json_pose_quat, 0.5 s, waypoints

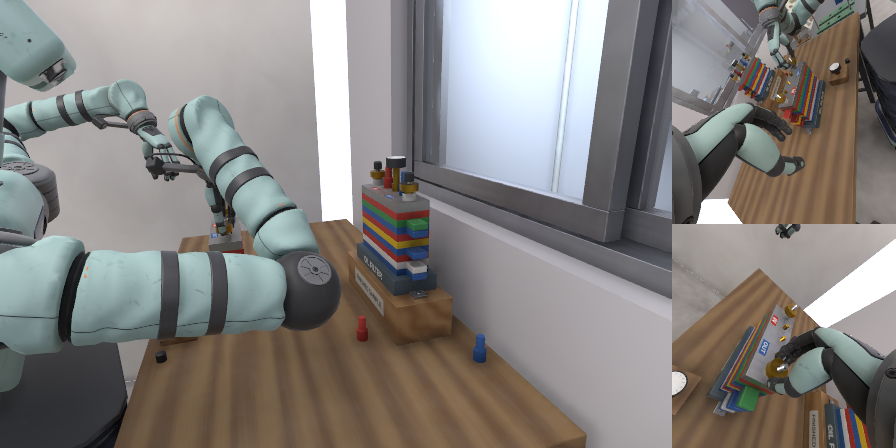R 414 31 981, -1 0 -100, 52 86 0, 23, tips 11 22 104, 20 58 105, 5 57 105. L 372 339 1041, 0 0 -100, -50 87 0, 34, tips 13 -16 104, 20 -62 105, 5 -63 105. Base. Camera 222 -668 1180, 50 82 -28, 85 -53 -5
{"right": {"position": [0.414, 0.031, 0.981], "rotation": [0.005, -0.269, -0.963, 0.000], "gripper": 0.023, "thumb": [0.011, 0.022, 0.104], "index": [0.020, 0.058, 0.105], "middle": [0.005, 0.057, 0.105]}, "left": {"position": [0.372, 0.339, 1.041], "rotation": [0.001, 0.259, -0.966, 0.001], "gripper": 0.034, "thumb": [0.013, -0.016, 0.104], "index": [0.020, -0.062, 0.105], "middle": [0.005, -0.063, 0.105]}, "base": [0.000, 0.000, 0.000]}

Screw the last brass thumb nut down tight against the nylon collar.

{"right": {"position": [0.413, 0.031, 0.981], "rotation": [-0.001, 0.074, -0.997, 0.004], "gripper": 0.038, "thumb": [0.012, 0.013, 0.104], "index": [0.020, 0.065, 0.105], "middle": [0.006, 0.066, 0.105]}, "left": {"position": [0.371, 0.340, 1.042], "index": [0.020, -0.063, 0.105]}, "base": [0.000, 0.000, 0.001]}
